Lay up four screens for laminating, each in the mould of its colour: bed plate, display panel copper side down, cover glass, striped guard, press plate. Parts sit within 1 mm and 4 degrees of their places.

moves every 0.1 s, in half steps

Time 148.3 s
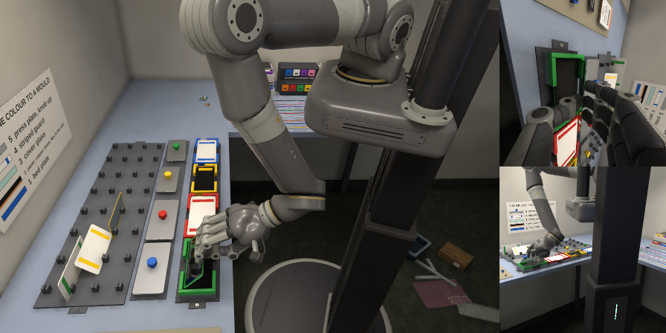C537 R479660378421561494439421494000t500489675i530509678m500508678r470508678e491528373

R496506500
R496504500
hold
hold
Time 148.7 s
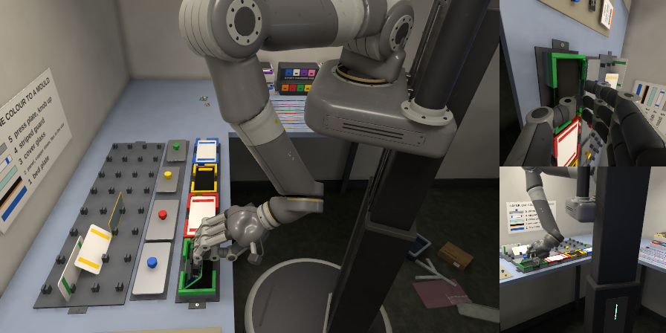C537 R478661378421562494439421494000t500489675i530509678m500508678r470508678e491529374

R502502500500500494500t500507497i500498500m500495498r500497499
R504504500501500488500t500502499i500499500m500498499r500499500
R504504502499502480500t500499500i500501500m500501500r500501500
R504506502500502474500t500498500i500502500m500502500r500502500e474454552
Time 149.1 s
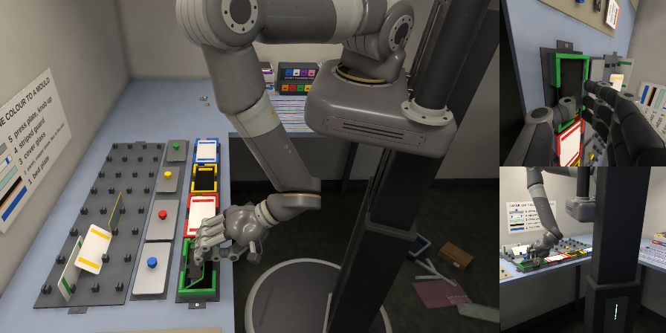C537 R479662378427568495432427494000t500488676i530510678m500509678r470509678e489525378

R500508500502500470500t500497500i500504500m500503500r500504500
R496508500502500470500t500496500i500505500m500504500r500504500
R496510500500500470500t500487500i500512500m500513500r500513500
R498512500500500470500t500489500i500510500r500511500
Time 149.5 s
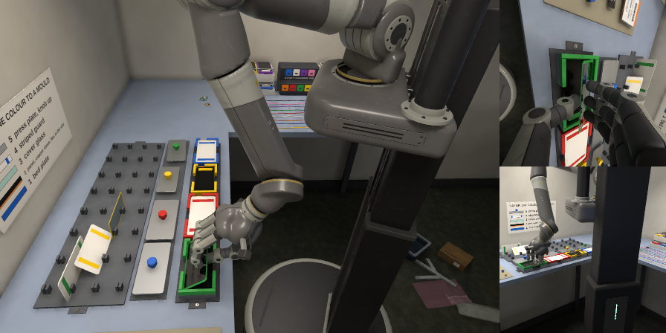C537 R479664378443582496418443494008t500483676i530516678m500514678r470514678e485515389

R500516502502500470500m500509500
R502516500502500472500
R506514500501500480500
R508514501499500490500t500494502
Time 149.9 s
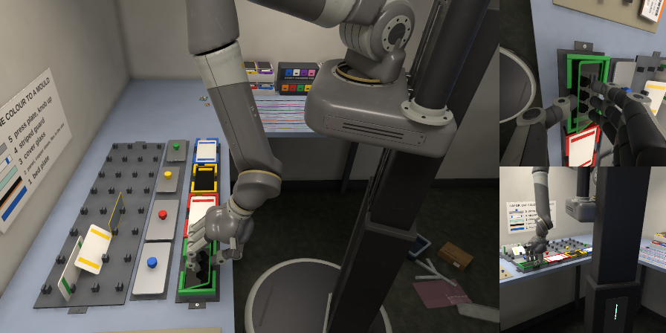C537 R480667378459591497409459493019t500481673i530523678m500523678r470523678e484509395

R510512501t500491503
R510508501500500498500t500488504
R510500503500500496500t500486505
R506486502500502496500t500494502
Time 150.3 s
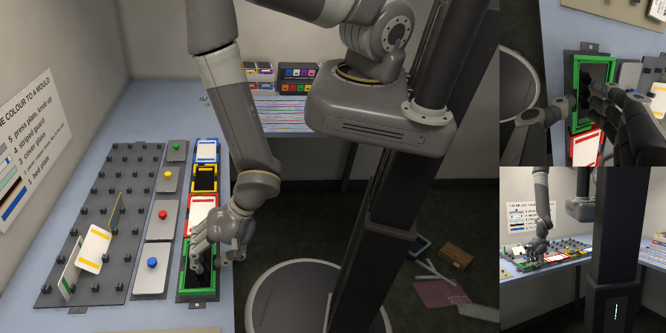C537 R482668378462592497408462493026t500473676i530523678m500523678r470523678e483510396

R500466502500502496500t500501500
R490456505500500494500
R460460521501500492500
R431470537501500492500
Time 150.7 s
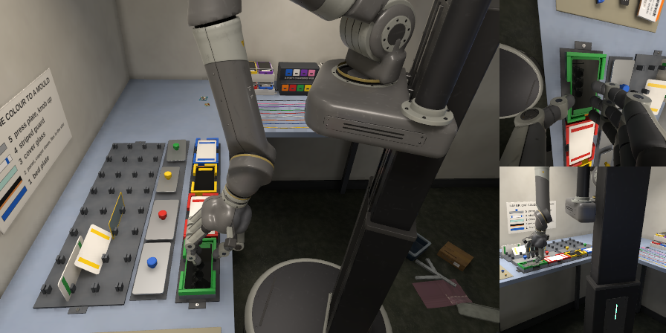C537 R479660380466594498406466494026t500474676i530523678m500523678r470523678e486499399

R414482546501500492500
R408490549501500492500e497480544
R408492549501500492500e495488536
R410492550500500494500
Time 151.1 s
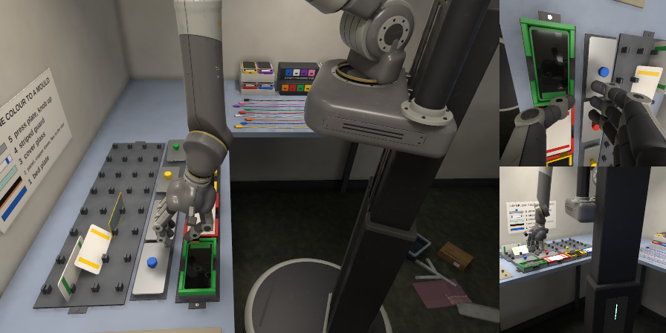C537 R459657391472596498404472493026t500474676i530523678m500523678r470523678e486494409

R410492550500500494500
R410492548500500494500
R410492548500500494500
R412492548500500494500
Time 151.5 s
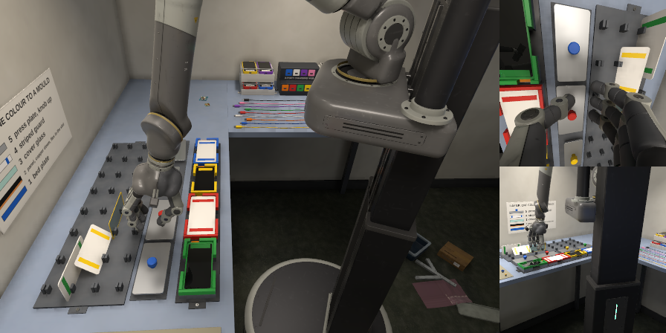C537 R440656401477597498403477493026t500474676i530523678m500523678r470523678e486494408

R410492550500500494500
R410492548502500494500
R417496544502500494500
R427500537500500496500
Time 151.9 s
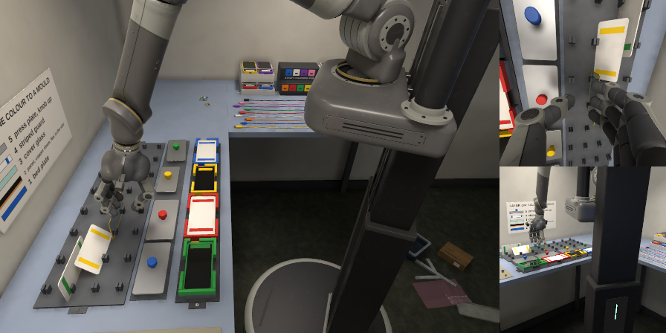C537 R420654412482598499402482493026t500474676i530523678m500523678r470523678e483501406

R448508526
R469514514500500500500
R488510505
hold
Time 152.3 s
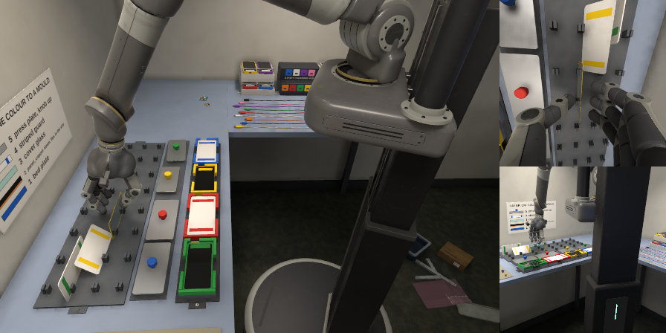C537 R412656415483599499402483493026t500474676i530523678m500523678r470523678e480507407

R500500500
hold
hold
hold
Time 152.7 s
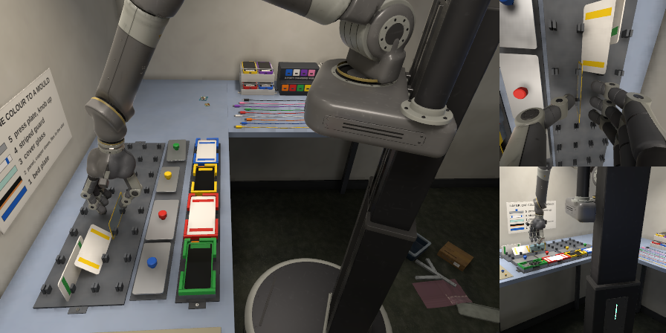C537 R412656415483599499402483493026t500474676i530523678m500523678r470523678e480507407

R502504500t500506500i500495500m500495500r500495500
R500510502
R500514502t500506500m500495500r500495500
R500514500t500506500i500495500m500495500r500495500
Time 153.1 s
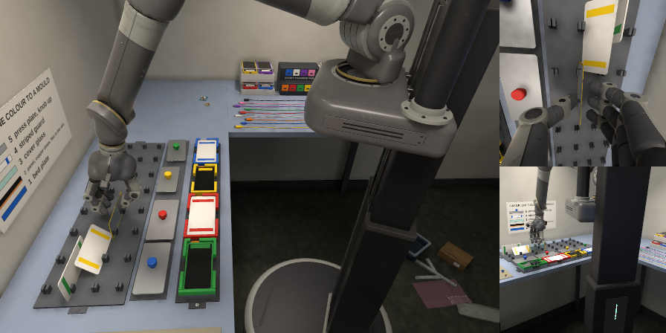C537 R412659416483599499402483493015t500480676i530518678m500518678r470518678e479509407

R500514500t500506500i500495500m500495500r500495500
R500512502t500506500i500495500m500495500r500495500
R500510502t500506500i500495500m500495500r500495500
R500506500t500506500i500495500m500495500r500495500
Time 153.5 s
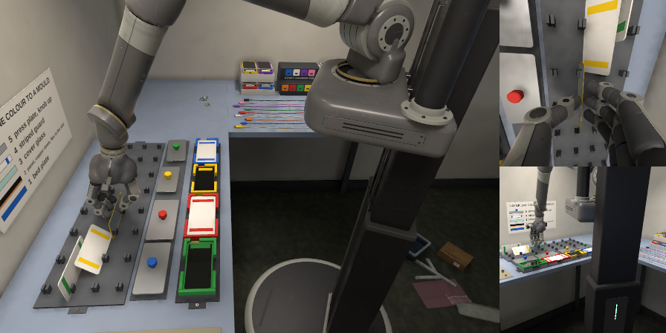C537 R412661416483599499402483493003t500486676i530512678m500513678r470512678e479511408

Rt500506500i500495500m500495500r500495500
Ri500495500m500495500r500495500
R502500500t500503498i500499499m500499499r500498499
Rt500507496i500498498m500497498r500497498
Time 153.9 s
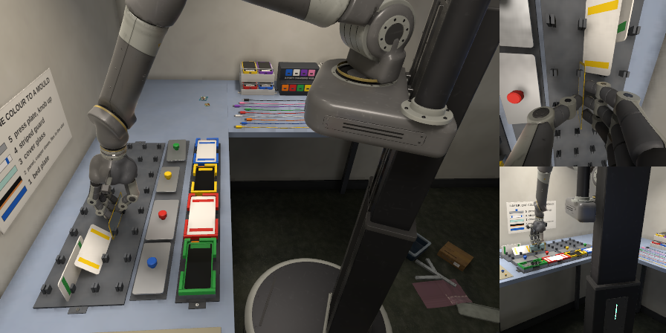C537 R412661416483599499402483493000t500488677i530510678m500510678r470509679e478511408

Rt500510494i500497497m500496497r500496497
Rt500509495i500496498m500496498
Rt500509496m500495498r500495498
Ri500495499
R500498500
R500488500500500502500
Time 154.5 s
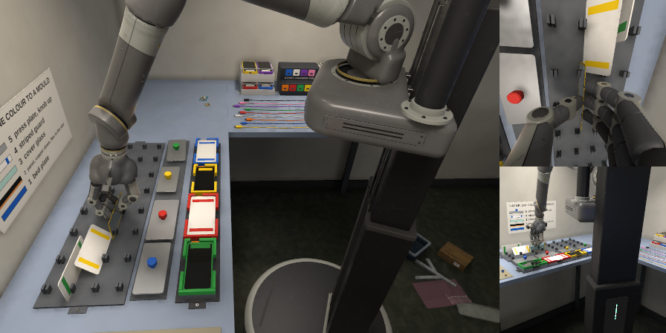C537 R412661416483599499402483493000t500490675i530510678m500509678r470509678e478511408

R502474502500500504500
R506452504499500508500
R513438511499500512500e522434524
R526456522499502516500e519438547
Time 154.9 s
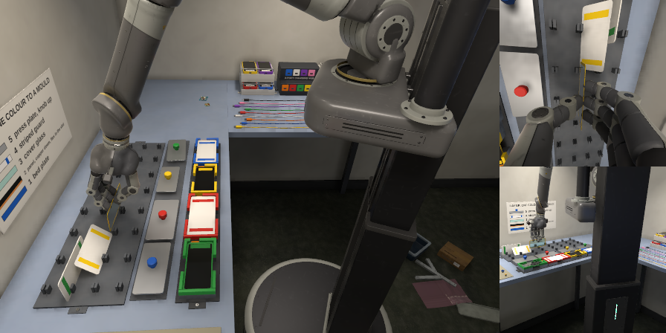C537 R413654416478598498403478493000t500490675i530509678m500509678r470509678e482501411

R540486531499500516500e506456583
R545500537499500514500
R543502537499500514500
R545502537499500516500e507494629
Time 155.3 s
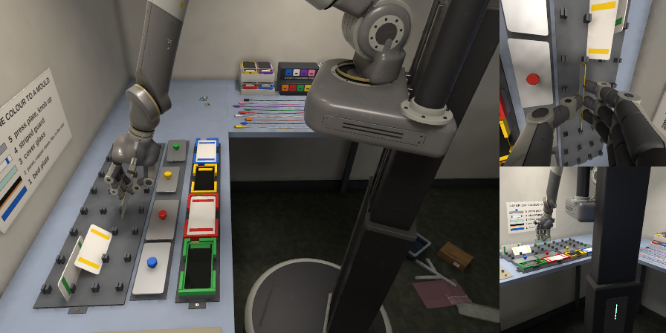C537 R422650424465594498406465493000t500490675i530509678m500509678r470509678e483494433

R547502538497500518500e512502617
R549504538497500518500e513508601
R559506546499500520500e515516601
R572508557498500524500e520530616
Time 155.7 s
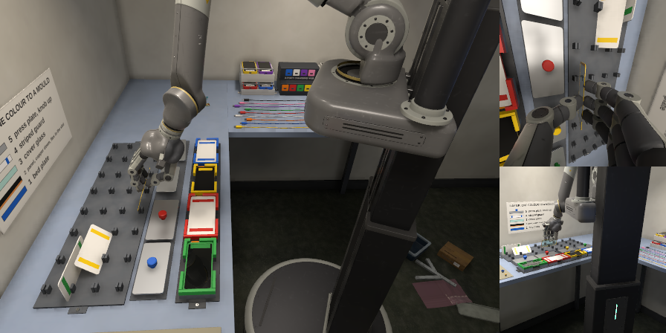C537 R433651433453588498412453494000t500490675i530509678m500509678r470509678e486495456

R580508564496500528500e527546630
R583510566496498530500
R583512566498498530500
R584512564498500528500
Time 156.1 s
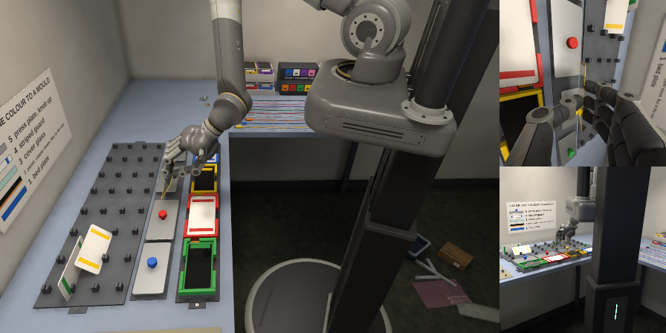C537 R451652447435576495424435494000t500490675i530509678m500509678r470509678e493506483

R580514560498500526500
R574518556498500522500
R567520549499500516500
R559520542499500510500
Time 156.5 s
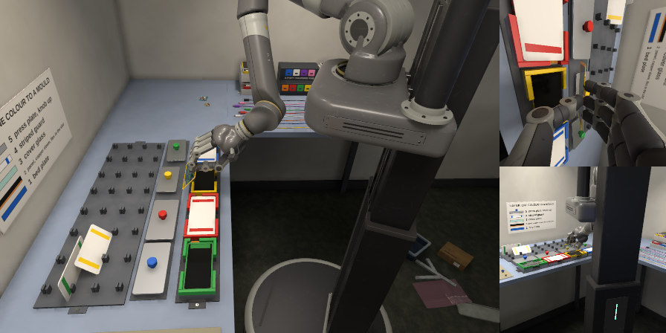C537 R466654459423564494436423496000t500490675i530509678m500509677r470509678e505521504

R546518531499500508500
R530514522
R517510513
R506504506502500500500
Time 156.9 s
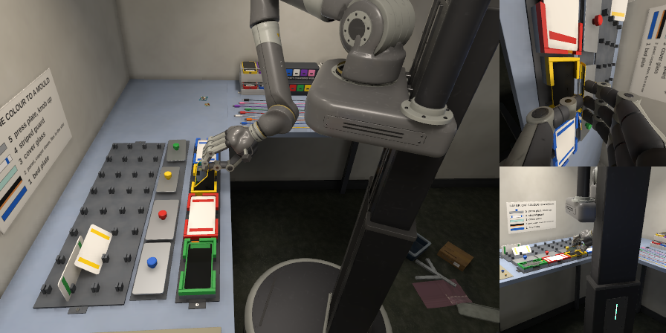C537 R474657464421561494439421496000t500490675i530509678m500509677r470509678e511527510

hold
hold
hold
R500508500
R500516500500498498500
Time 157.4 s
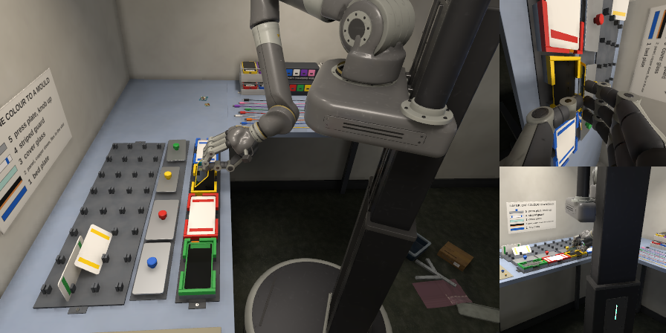C537 R474658464421561495439421495000t500490675i530509678m500509677r470509678e511528510

R498516500
R496514500
R494510500
R494506500
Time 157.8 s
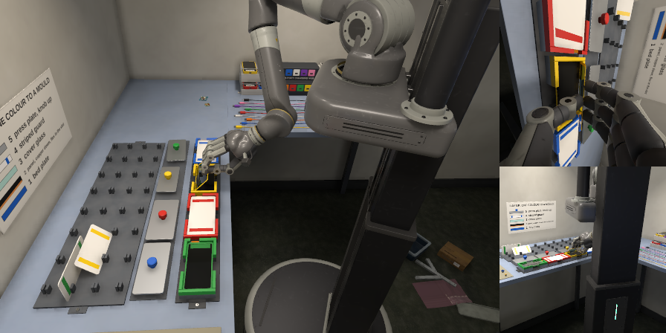C537 R473661464422562494439421495000t500489675i530509678m500509677r470509678e510530509

R496504500
hold
hold
R502500500500500494500t500507497i500496498m500497499r500497499
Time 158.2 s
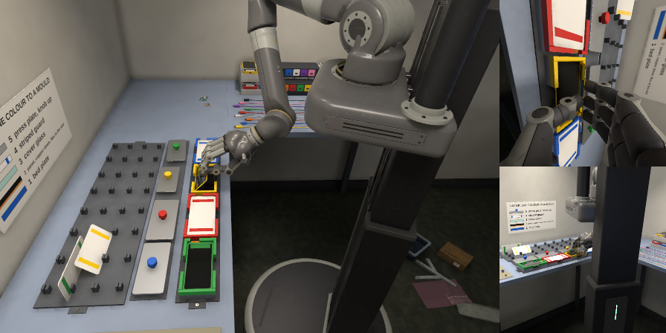C537 R472662464422562494438421495000t500489675i530509678m500509677r470509678e509531509

R502502500501500488500t500502500i500499500m500499500r500499500
R502504500501500480500t500499500i500501500m500501500r500501500
R502506500502500474500t500498500i500502500m500502500r500502500
R498506500504502472500t500497500i500504500m500504500r500504500
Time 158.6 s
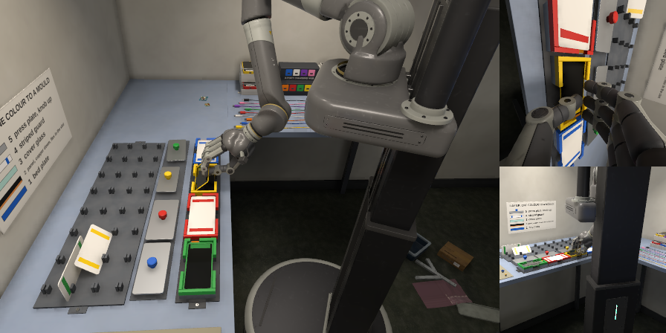C537 R473663464431572494428430494000t500488676i530511678m500510678r470510678e504522503

R496506500504502470500t500496500i500505500m500505500r500505500
R496508498502500470500t500487500i500512500m500511500r500511500
R498512500502500470500t500489500i500510500r500510500
R500514500502500470500
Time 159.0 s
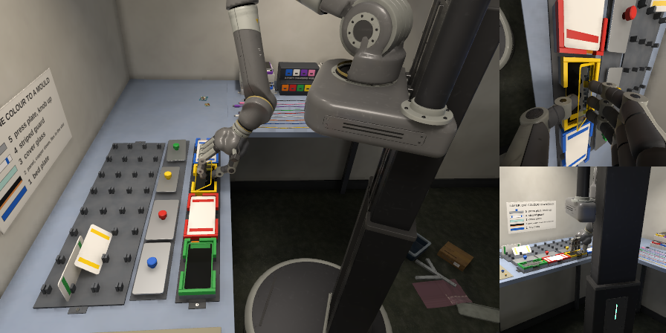C537 R473665464445584496417445493013t500481676i530518678m500518678r470517678e496511490

R502516500502502472500
R506514500501502480500m500502500
R508512501501500490500t500493501
R510510503t500491503
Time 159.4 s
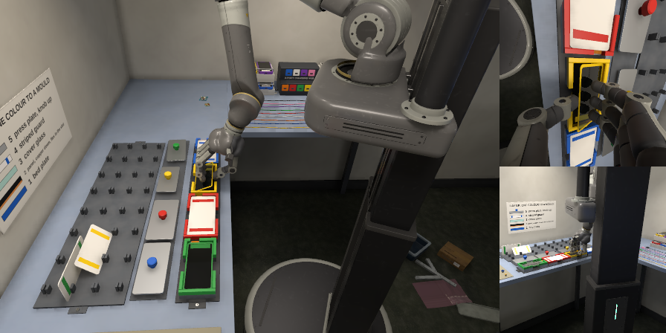C537 R474667464460592497408460493017t500482673i530523678m500523678r470522678e492507482

R510508501500500498500t500489503
R508498501500500498500t500491503
R504482500500500496500t500499500
R500466500500500494500
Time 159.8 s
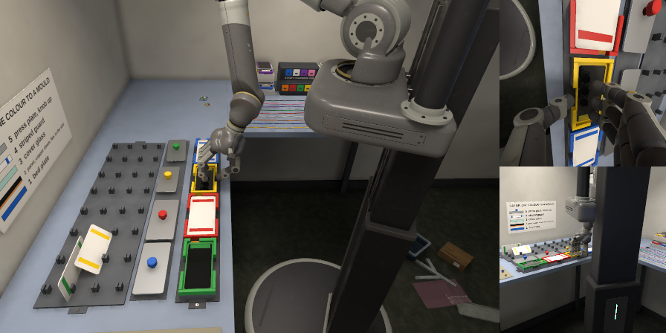C537 R476666464463593497408462493027t500473676i530523678m500523678r470523678e492505482

R488452499501500492500t500502500
R456448497501500486500
R428450495501500480500
R415456490502500478500
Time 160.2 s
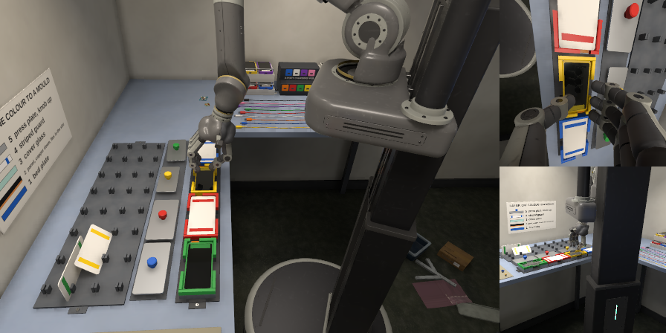C537 R468656464472596498404472493026t500474676i530523678m500523678r470523678e494491471

R418462492501500482500
R440474496501500488500
R466486498501500492500
R484494501
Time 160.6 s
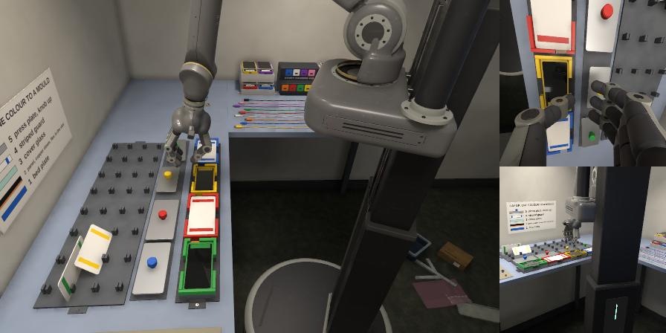C537 R455650462482598499402481493025t500475676i530523678m500523678r470523678e493487461

hold
hold
R502500500
hold
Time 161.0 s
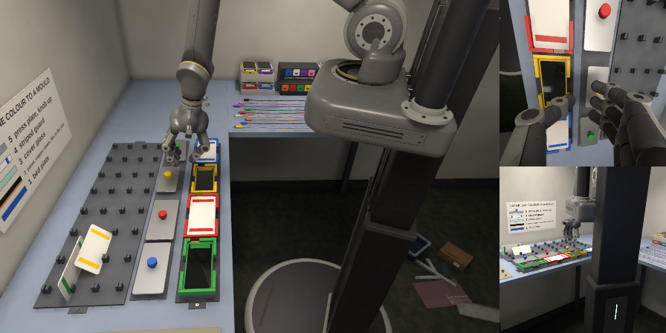C537 R454650462482598499402482493025t500475676i530523678m500523678r470523678e493487461

hold
Rt500497501i500505502m500503501r500506502
Rt500482505i500523505m500519505r500523505
Rt500456506i500558503m500539505r500558503
Rt500440500i500580488m500556500r500580488
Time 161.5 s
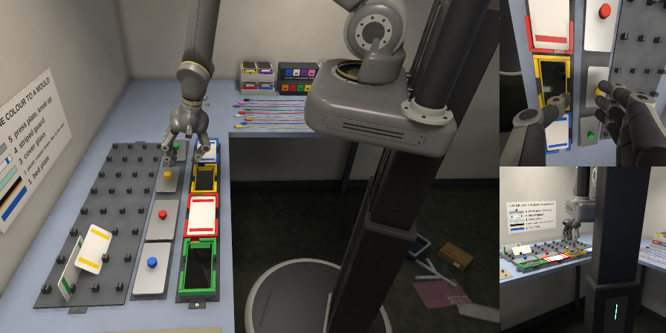C537 R454650462482598499402482493044t500466679i530536682m500533681r470536682e493487461

Rt500449495i500569480m500550495r500570480
Rr500541481
Ri500517490
Rt500493498i500513491m500504499r500513490
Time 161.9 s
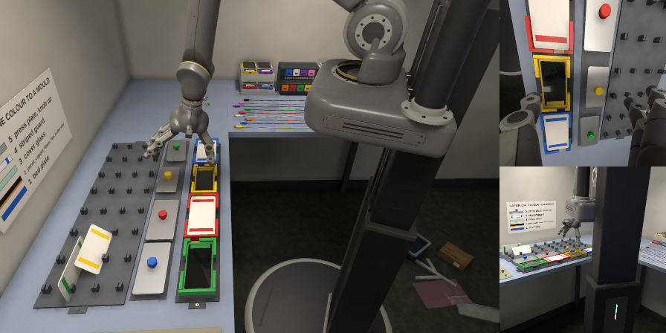C537 R454650462482598499402482493152t500411677i530615665m500589678r470615665e493487461

Ri500510492r500510492
R496500496500502498500t500503499m500495500
R493500489500506498500
R484502475500514498500m500495500
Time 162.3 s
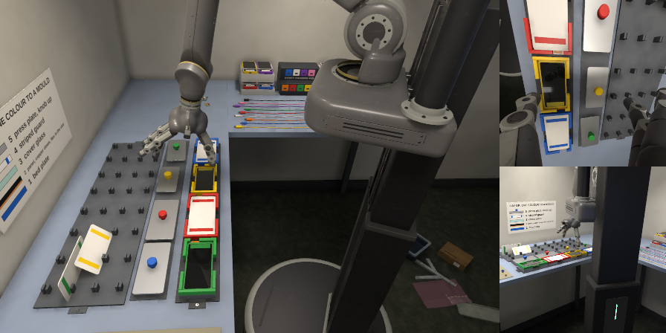C537 R453650461483599499402483495151t500412677i530624657m500586678r470624657e492487459

R475504460502522498500t500499500m500498501
R466504447502528496500t500504501i500497503m500492502r500497502
R462504439502532496500t500501500i500500499m500500499r500500499
R460504437502536496500m500502499r500501499
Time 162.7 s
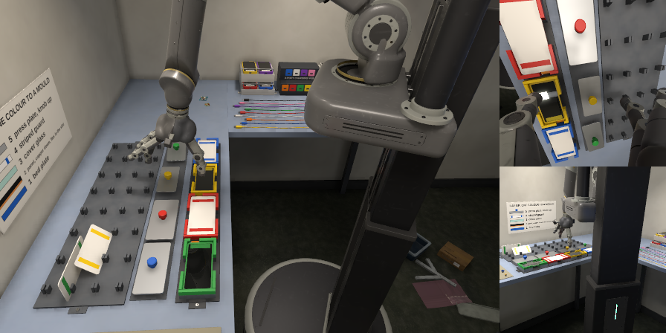C537 R446651451486599503402485516143t500414677i530624658m500580679r470622659e487488443

R460504437502536496500i500501499
R459504435502534496500i500505496
R461504435500534496500i500505496
R460504437500536496500i500502498
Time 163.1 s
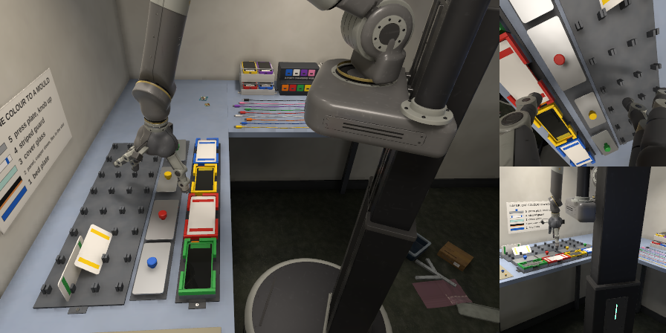C537 R439652439490599507409488539148t500413676i530624658m500585678r470625656e484493421

R460504439502536496500
R458506437502534496500i500501499
R460506437502534496500
R460504439502534496500
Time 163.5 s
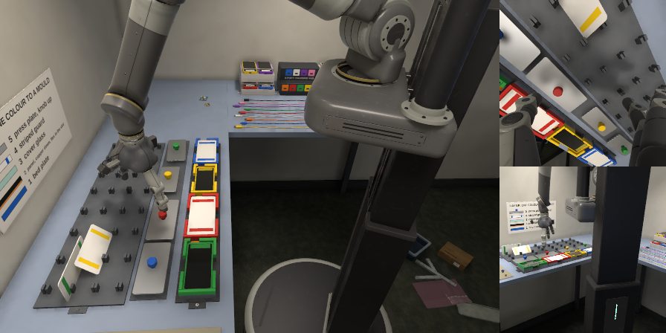C537 R430653425496599510422491562148t500413676i530623659m500585678r470625657e484502403

R460504439502534496500
R460506439500534496500
R458506439500534496500
R458504441502534496500
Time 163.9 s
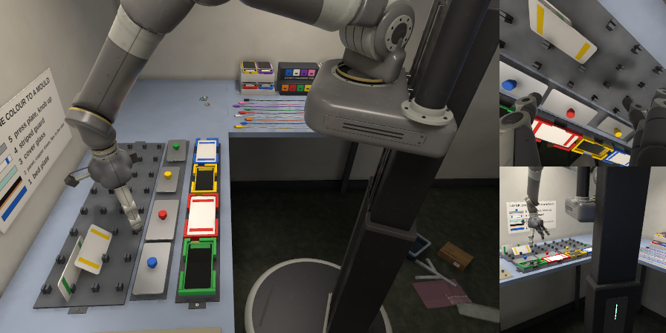C537 R420654409503599511445493583148t500413676i530624658m500585678r470625657e484513391

R460504439502534498500
R460506439500536498500
R458506439500536496500
R460506441500532496500
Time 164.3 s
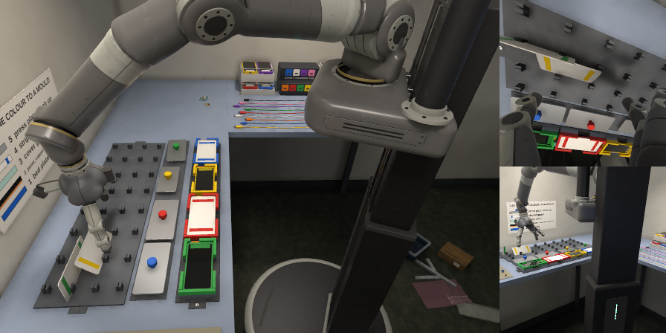C537 R411655396509599511469492595148t500413676i530624658m500585678r470625657e483527386

R464506445500530498500
R475510462500524498500
R487518479
R494518494498504500500
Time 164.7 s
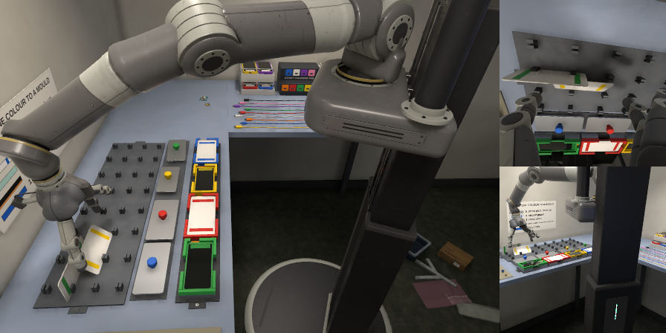C537 R406658387513599510486492599148t500413676i530624658m500585678r470625657e481539387

R498510500
hold
hold
hold
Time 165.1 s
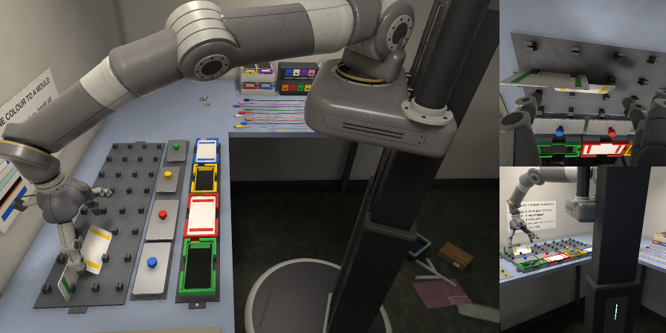C537 R405659387513599509487493599148t500413676i530624658m500585678r470625657e481541388

hold
R502508500
R502518502
R502528502
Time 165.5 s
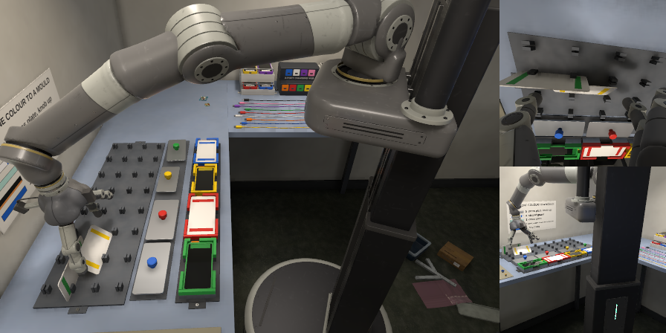C537 R406661387513599509486493599148t500413676i530624658m500585678r470625657e481542388

R502532502
R504534502
R504534502
R502528502
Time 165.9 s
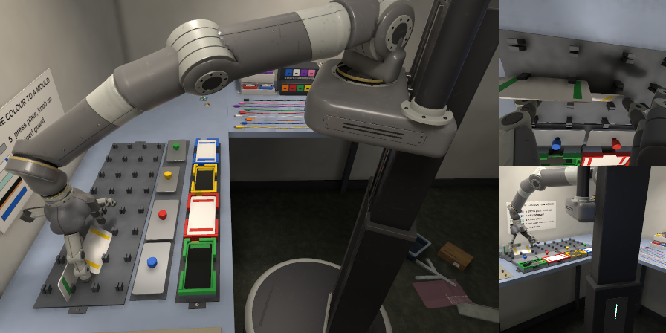C537 R406669387514599509487493599148t500413676i530624658m500585678r470625657e480548390

R502522504
R502512502
hold
hold
hold
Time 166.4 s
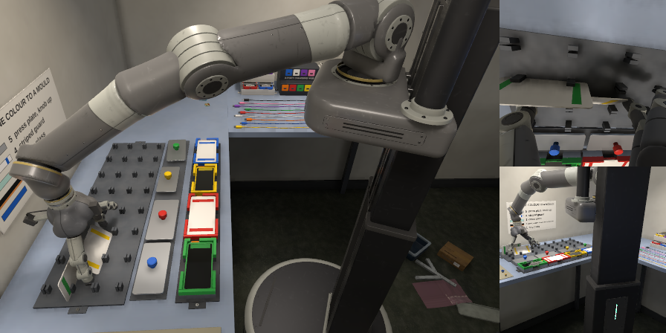C537 R407671388513599509486493599148t500413676i530624658m500585678r470625657e480550390

Rt500505500i500501499m500495500
hold
Rm500495500
Rt500503500m500496500
Rm500496500
Rt500502500m500496500
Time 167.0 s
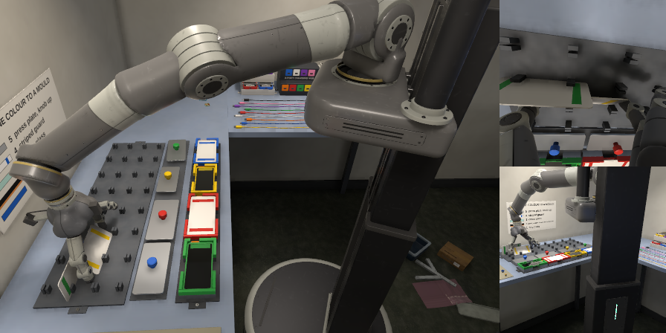C537 R407671388513599509486493599135t500419676i530623659m500577678r470625657e480550390

Rt500503500m500496500
Rt500503500m500501500
Rt500504501i500501499m500492501r500498502
Rt500510503i500497502m500481503r500493506
Rt500516503i500493506m500471502r500493506
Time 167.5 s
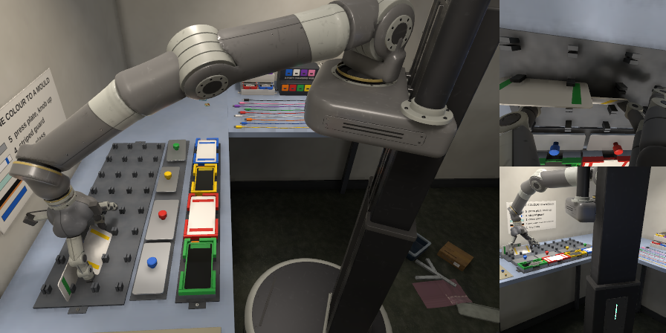C537 R407671388513599509486493599130t500421676i530621660m500574678r470623658e480550390

Ri500492507m500474502r500492506
Rt500518502i500493505m500473501r500492506
Ri500494504r500492506
R500500500i500494504r500492505
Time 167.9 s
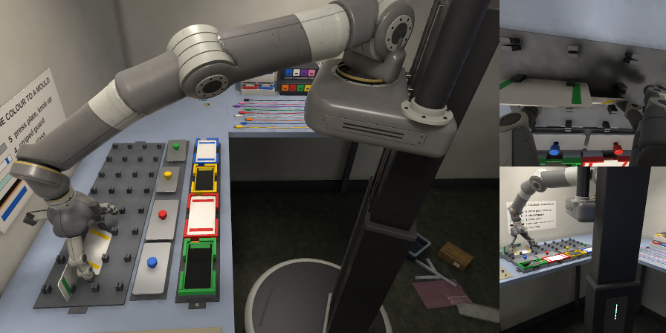C537 R407671388513599509487493599128t500421676i530611668m500573679r470613666e480550390

Ri500494504r500492505
Ri500494504r500492505
R500498500500500504500i500496502r500492505
R500496500499500508500r500492505
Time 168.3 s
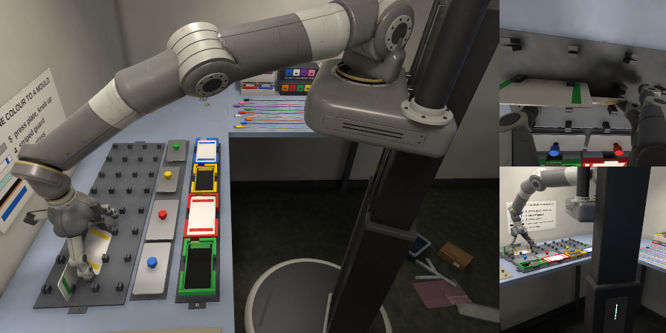C537 R406671388512599509487493599128t500421676i530604672m500573678r470604672e481549390

R500494500501500512500
R504492500501500516500i500497502r500496502
R504478500499500516500i500496502
R504456500499500514500
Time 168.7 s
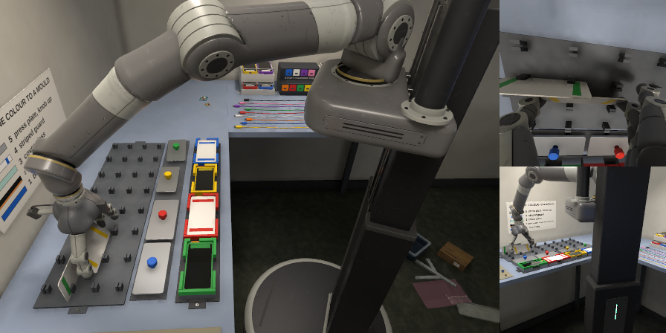C537 R407669388502600508487492599128t500421676i530601674m500573678r470597676e483539384

R509446513497494512500
R522448534493484510500i500498501r500499500
R534464557491478507500
R545482571489472507500
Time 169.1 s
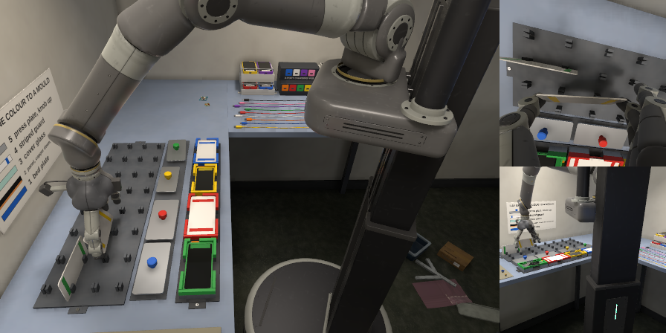C537 R412658396492600502475496597128t500421676i530598675m500573678r470596676e484519387

R548496578487468509500i500498500r500499500
R549498576487466511500e480434613
R547498574487468509500e484450615
R545498569489472507500i500498501e487462621
